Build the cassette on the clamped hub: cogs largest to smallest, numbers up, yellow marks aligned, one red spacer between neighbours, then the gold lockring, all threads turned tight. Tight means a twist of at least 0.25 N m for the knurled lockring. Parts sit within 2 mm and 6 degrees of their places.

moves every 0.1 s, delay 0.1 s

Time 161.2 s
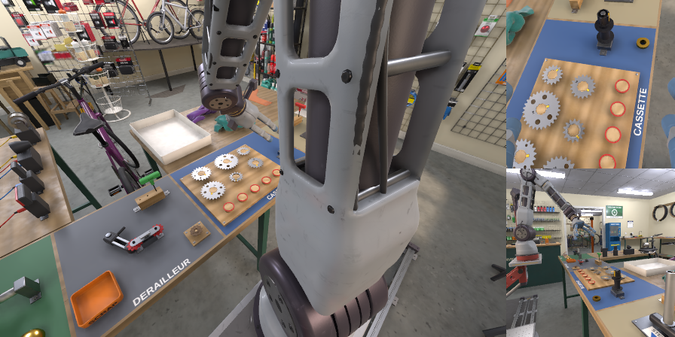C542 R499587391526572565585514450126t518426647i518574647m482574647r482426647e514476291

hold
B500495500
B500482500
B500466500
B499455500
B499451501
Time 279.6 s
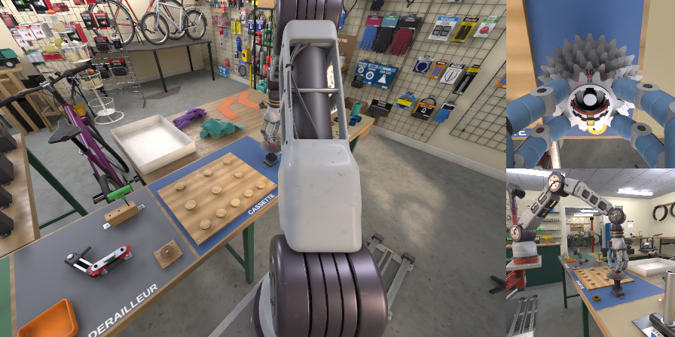C542 R522628438500600500571500570035t519476646i518527647m482526647r482473647e524517357

hold
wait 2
R500501500
hold
R500501500
R500502500
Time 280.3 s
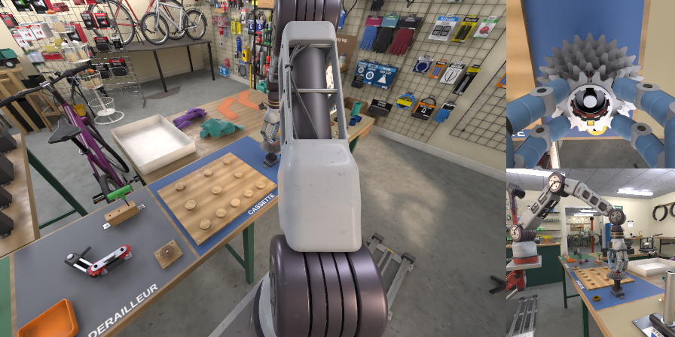C542 R522629438500600500571500570035t519476646i518527647m482526647r482473647e524517357

R500503500
R500503500
R500503500
R500503500
hold
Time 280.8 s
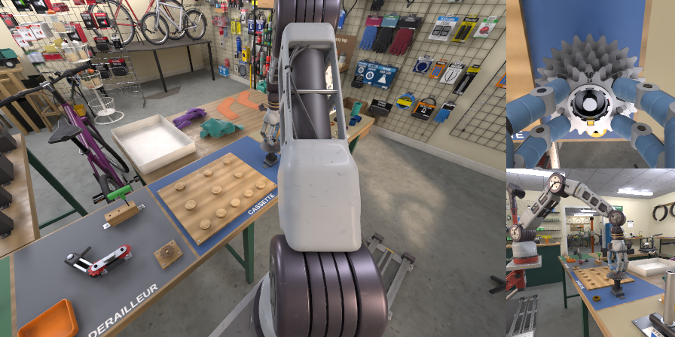C542 R522631438500600500571500570035t519476646i518527647m482526647r482473647e524518358

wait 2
Ri500479493m500479493r500520493
Rt499504500i500488498m500488498r500512498
Rt499486504i500509504m500508503r500491503
Rt499463503i500534503m500532503r500467503
Rt500460502i500542501m500541501r500458500
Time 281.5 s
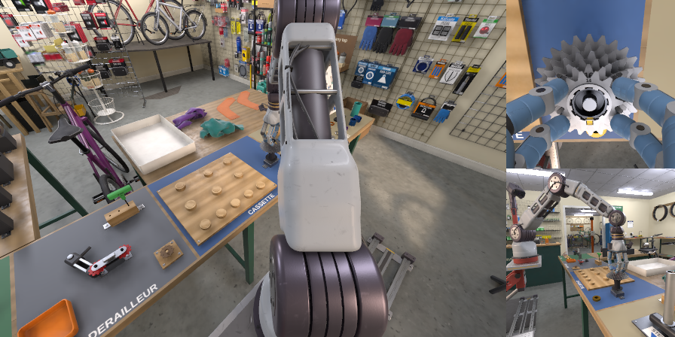C542 R522630438500600500571500570061t518460651i518537651m482535650r482463651e524517358

Rt500467496i500534497m500539496r500467497
Rt500483496i500520495r500480495
Ri500510497
hold
Rt500498500m500501500
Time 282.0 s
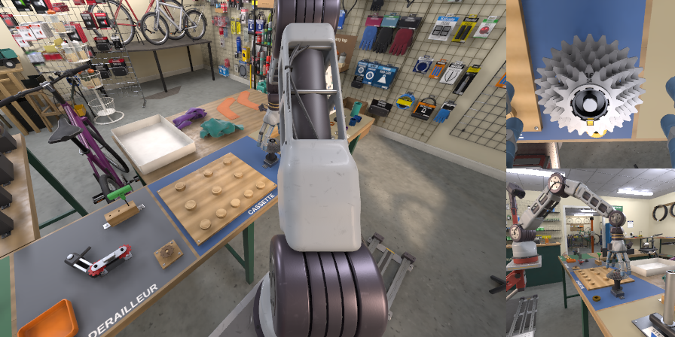C542 R522631438500600500571500570126t518426647i518574647m482574646r482427646e524518358

Rr500499500
Rt500500499
R503498497t500501500
R506495495501499500500
R508493492507492500500
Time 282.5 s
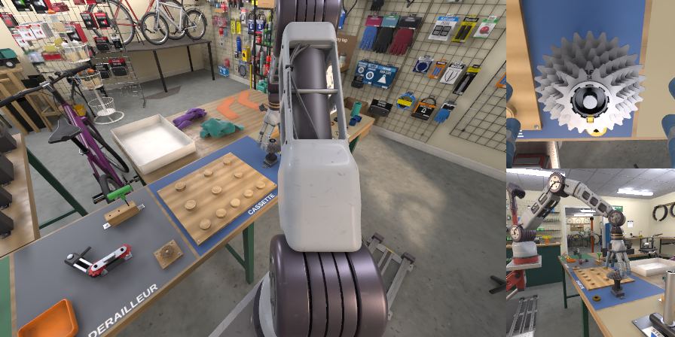C542 R524629436500600502570498571126t518426647i518574647m482574647r482426646e524516357

R509493489514484499500t500502500i500498500m500498500r500502500
R512491487517476496500t500505500i500495500m500495500r500506500
R514491486517471494500t500508500i500492500m500492500r500508500
R515491485516469491500t500510500i500490500m500491500r500510500
R516491484515469489500t500509500i500490500m500490500r500510500
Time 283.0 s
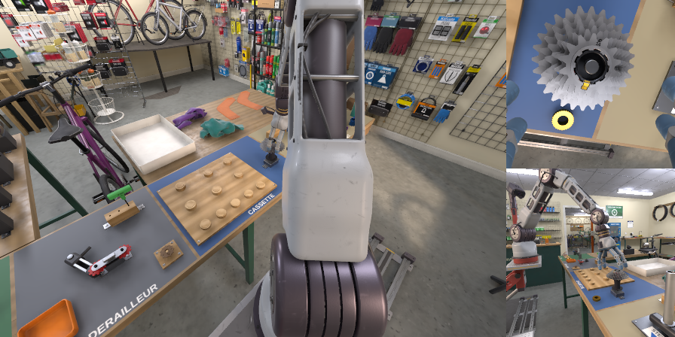C542 R531624430502594533526468591111t518437647i518563647m482564647r482437647e527501343

R515492484509470488500t500507500i500489500m500490500r500510500
R517493485503471487500t500506500i500489500m500489500r500510500
R517496486499470486500t500506500i500489500m500489500r500511500
R517497485497470486500t500506500i500489500m500489500r500511500
R517501485496471487500t500507499i500489495m500489496r500511495
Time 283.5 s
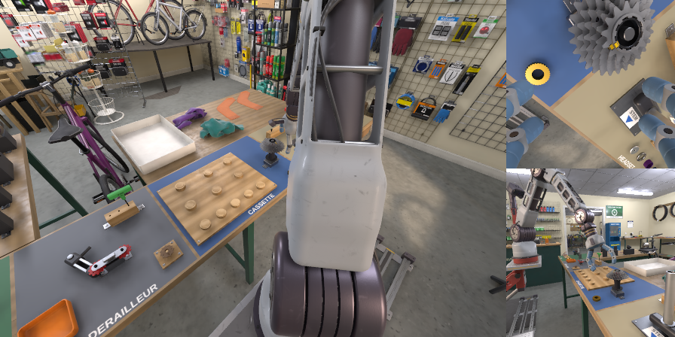C542 R541622422504593538465466587083t518447647i518547647m482547647r482453647e531495335

R517503485496471487500t500507499i500489491m500489491r500511491
R516508486495470487500t500508499i500489487m500489487r500511487
R514512488494470488500t500509495i500490488m500490487r500510488
R511517491494470489500t500509492i500496493m500496493r500504493
R508519493495470490500t500509489i500497497m500497497r500503497
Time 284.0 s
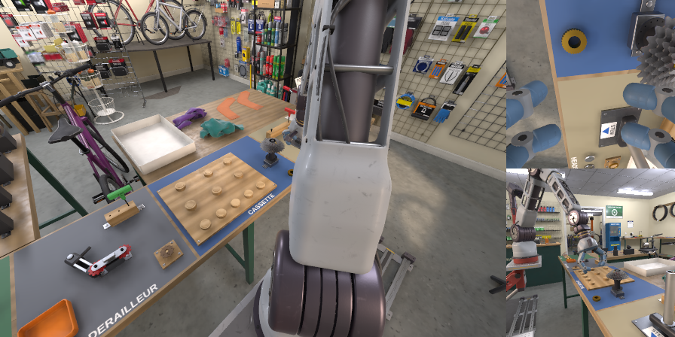C542 R548627416506594533421484560055t518460642i518531632m482532632r482468632e535496335

R504522497495469490500t500509489
R502523499494469491500t500506497i500499499m500498499r500502499
R500523500495469492500t500501503i500493497m500493497r500507497
R499523502496469492500t500498501i500499500m500499500r500501500
R497523503495469492500t500501496
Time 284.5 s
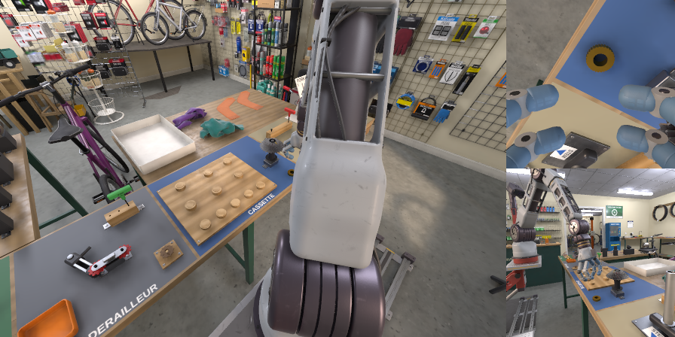C542 R549641415504596526400505500044t518467635i518528630m482528630r482472630e537503343

R495522504494470493500t500502496i500499500m500499500r500501500
R495520504495474495500t500503497i500502500m500502500r500499500
R496518505495480497500
R496515505490489500500t500501499r500498501
R496512505486497502500
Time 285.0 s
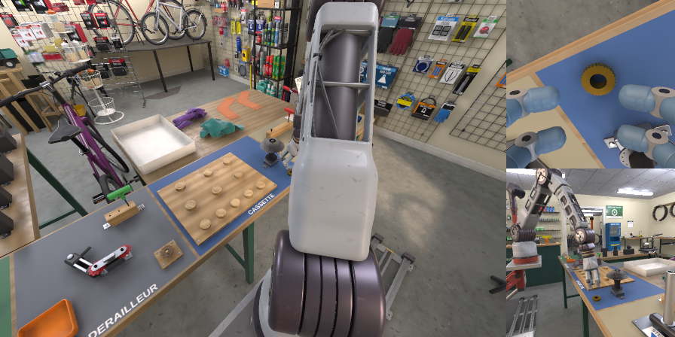C542 R546650417502599516407508464043t518470631i518530630m482530630r482471630e537512352

R497510504487500502500
R499507503490500501500
R499504502494500501500
hold
hold
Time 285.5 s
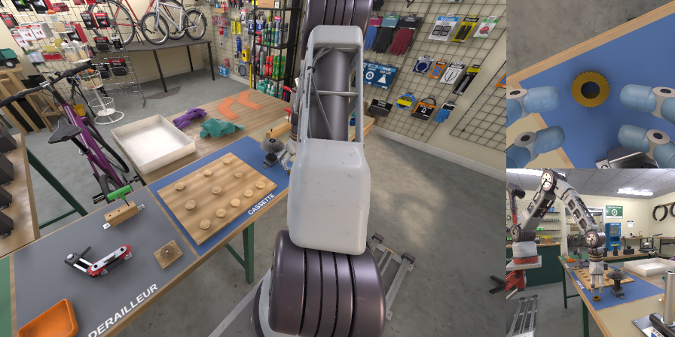C542 R545653418500600500407500463044t518470631i518530630m482530630r482470631e537519358

R500511499t500503500i500499500m500498500r500502500
R500522498t500502500m500499500r500501500
R500527498t500503499i500496499m500496499r500505498
R500524499t500501500i500499500m500499500r500501500
R500516500t500499500r500501500
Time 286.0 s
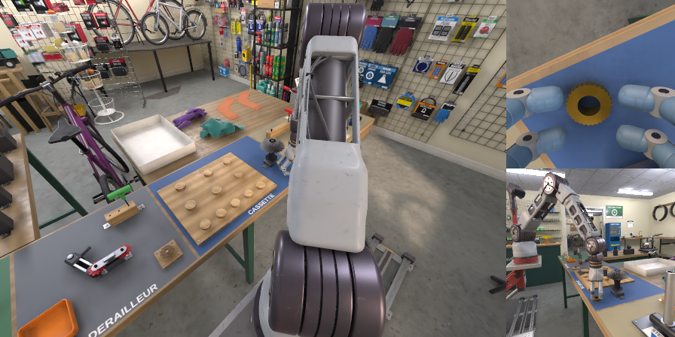C542 R545664417500600500407500463038t518473630i518528630m482528630r482473630e538525362

R500507500t500502499i500496499m500496499r500504499
Rt500501500i500499500m500499500r500501500
Rt500501500i500498500m500498500r500502500
Rt500503500i500495499m500494499r500506499
Rt500502501i500498501m500498501r500502501
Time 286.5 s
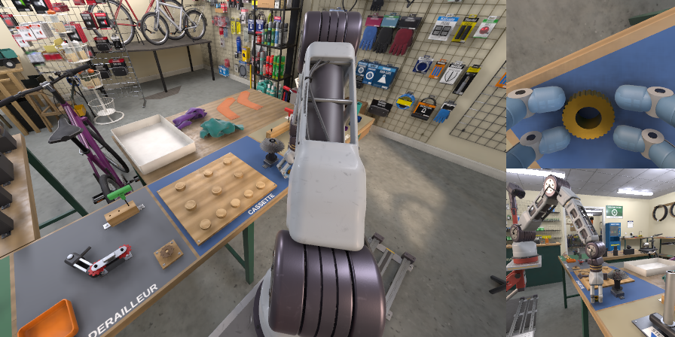C542 R545665417500600500407500463034t518475630i518525630m482525630r482476630e538526363

Rt500504501i500496501m500496501r500504501
Rt500504500i500496501m500496501r500504501
Ri500495500m500495500r500505500
Rt500503500i500495500m500496500
Rt500503500i500501500r500500499
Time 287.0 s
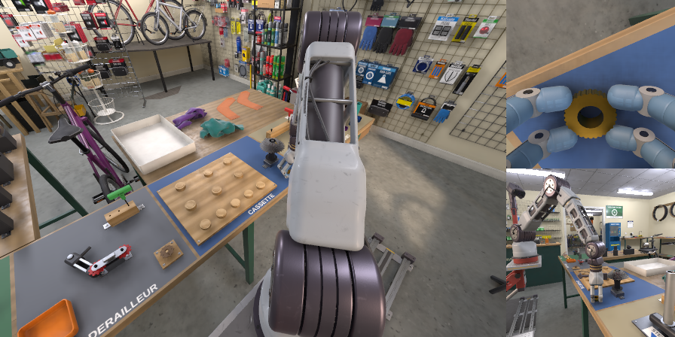C542 R545665417500600500407500463024t518480631i518520631m482519631r482481631e538526363

Rt500500499i500497498m500497498r500504498
Rt500503497i500493496m500493496r500508496
Rt500505497i500488495m500490495r500511495
Rt500506497
hold
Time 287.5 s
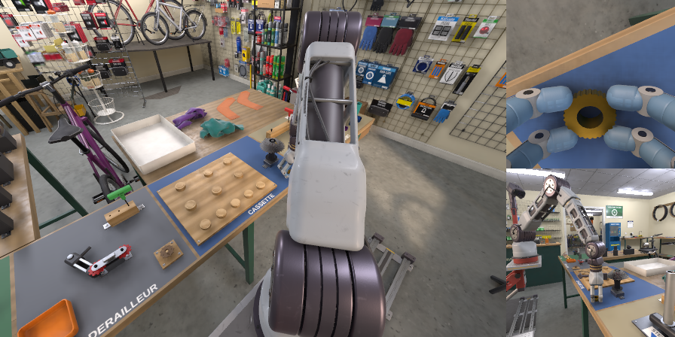C542 R545665417500600500407500463024t518479630i518520630m482518630r482481630e538526363

Ri500489495
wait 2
R500496500
R501491500
R501484499
R500479499
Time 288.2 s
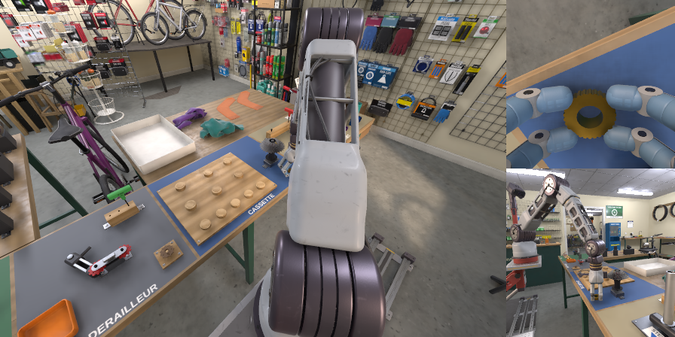C542 R545660417500600500407500463024t518479630i518520630m482518630r482481630e538523361

R499472500
R499467501
R497463503
R495462506500499500500
R491462509500493500500
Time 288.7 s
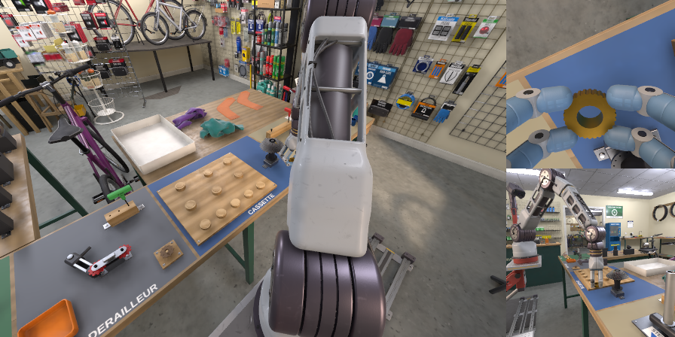C542 R544641419500600500408500461024t518479630i518520630m482518630r482481630e536513353

R488464511499485500500
R485467514499477500500
R482470518500472500500
R478476521500470500500
R475483524500469500500
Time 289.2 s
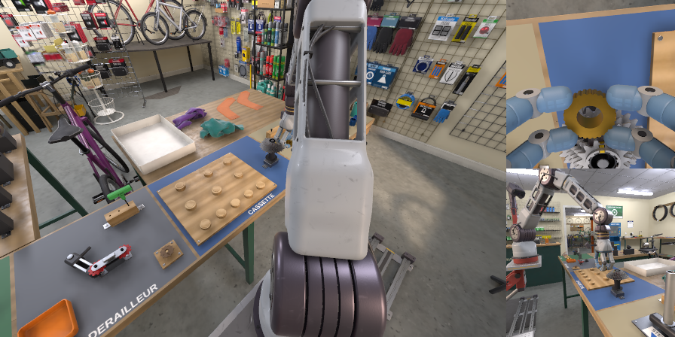C542 R535626427500600500432500427024t518479630i518520630m482518630r482481630e530508350

R475494524500469500500
R476504523500471500500
R481511519500475501500
R487514513500481501500
R492513507500489500500
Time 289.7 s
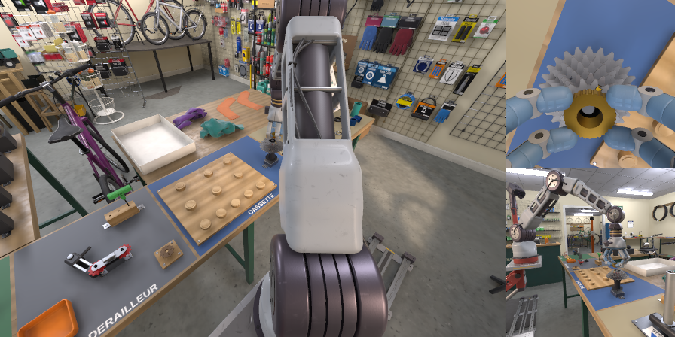C542 R523629438500600500477500403024t518479630i518520630m482518630r482481630e524516357

R495510504
hold
hold
R500500500
hold
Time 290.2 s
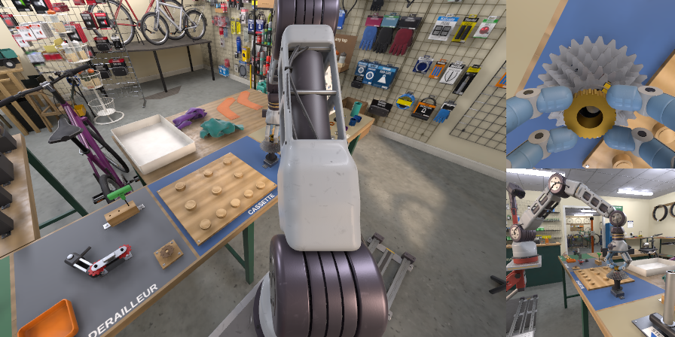C542 R522631439500600500478500402024t518479630i518520630m482518630r482481630e524518358

hold
R499500499
R498500498
R499500498
hold
R500500500
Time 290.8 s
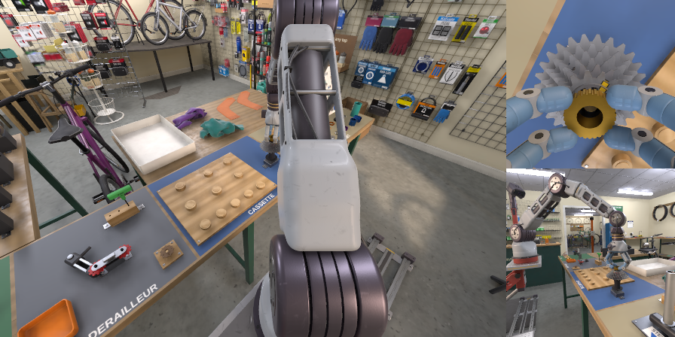C542 R522631438500600500478500402024t518479630i518520630m482518630r482481630e523518358

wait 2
R500501500
hold
R500501500
R500501500
hold
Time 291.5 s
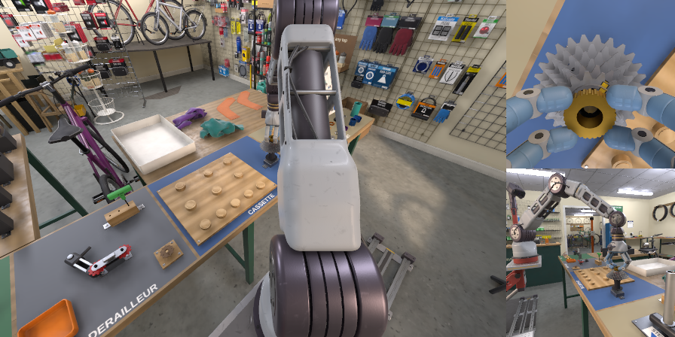C542 R522631438500600500478500402024t518479630i518520630m482518630r482481630e523518358

R500501500
R500502500
hold
R500501500
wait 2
R500500500501512500500t500507496i500487494m500489495r500513494
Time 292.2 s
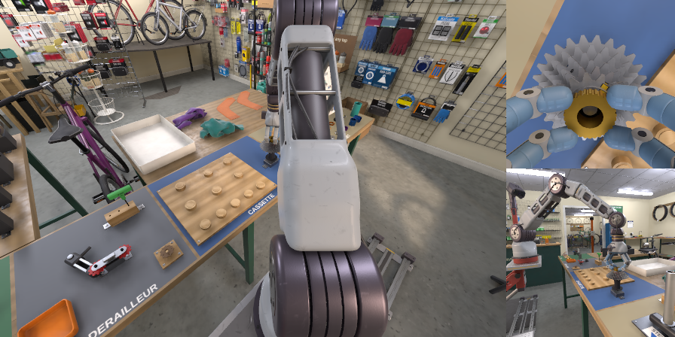C542 R522632438500600500478500402024t519480630i518520630m482518630r482481630e523518359

R500500500501525500500
R500500500500539500500
R500500500500549500500
R500500500500554500500
R500500500500555500500
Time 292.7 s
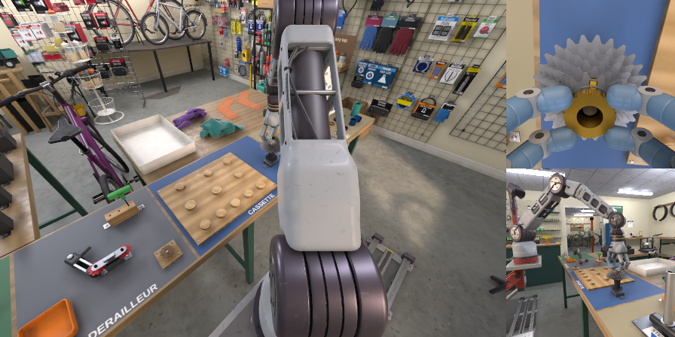C542 R522632438500600500417500444024t519479630i518520630m482518630r482481631e523518358

R500500500500555500500
R500500500500555500500
R500500499500555500500
R499500499500555499500
R499500499500555499500
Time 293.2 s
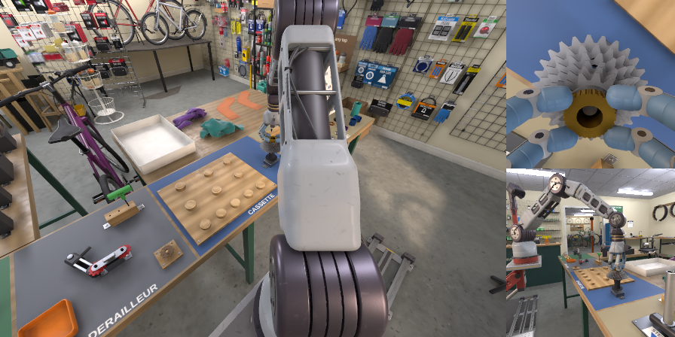C542 R522632438500600500406500533024t519479630i518520630m482518630r482481631e523518359

R499500499500555500500
R499500499500555500500
R499500499500555500500
R498500499500555500500
R498500499500555500500
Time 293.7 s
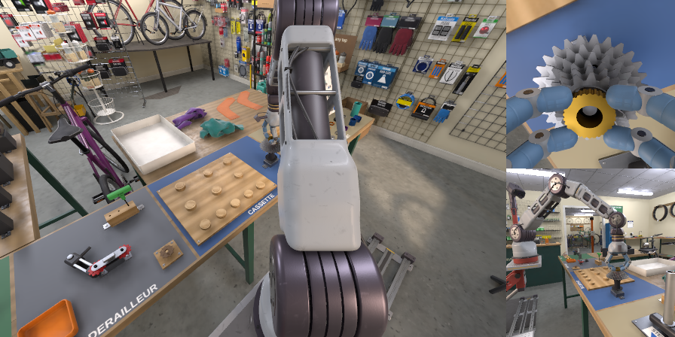C542 R522632438500600500481500598024t519479630i518520630m482518630r482481631e524518359

R498500499500555499500
R498500500500555499500
R498500500501555500500
R498500500501555500500
R498500500500555500500
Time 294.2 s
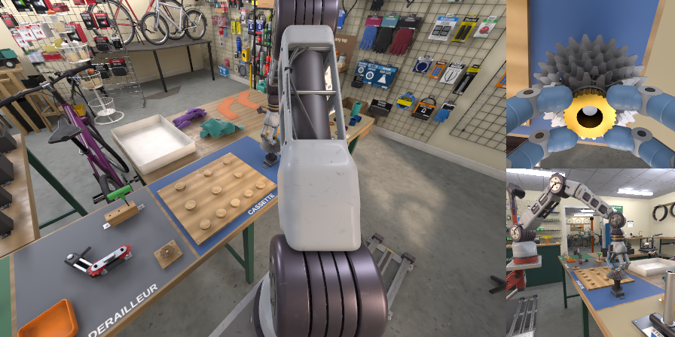C542 R522632438500600500575500566024t519480630i518520631m482518631r482481631e524518358

R498500501500555500500
R498500501500555500500
R498500501500555500500
R498500501500555500500
R498500501501555499500
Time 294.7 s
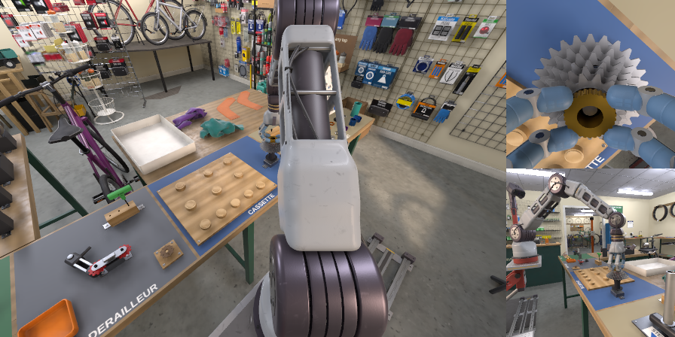C542 R522632438500600500595500469024t519480630i518520631m482518631r482481631e524518359

R498500501501555499500
R499500501500553500500
R499500501500543500500
R499500501500531500500
R499500501500517500500
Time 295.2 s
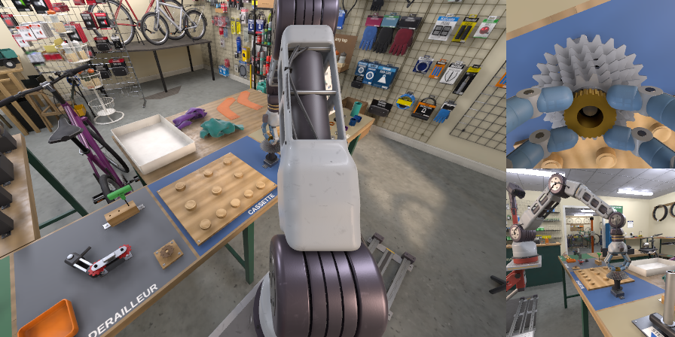C542 R522632438500600500529500404024t519480630i518520631m482518631r482481631e523518359

R499500501500506500500
hold
hold
R499500501501500500500t500503498i500493497m500494497r500507497
Rt500500501i500499500m500499500r500501500
